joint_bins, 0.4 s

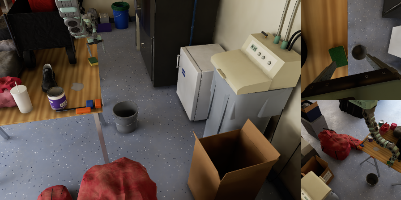R joints -5 11 4 17 1 -34 -21, 632 -37 796, -4 -10 -99, 37 -93 8, 110. Torso joints 410. Base. Camera -1277 -349 1826, 77 -6 -64, -7 -100 1

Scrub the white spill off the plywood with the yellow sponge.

139 124 115 135 121 125 128 255 127 128 128 128
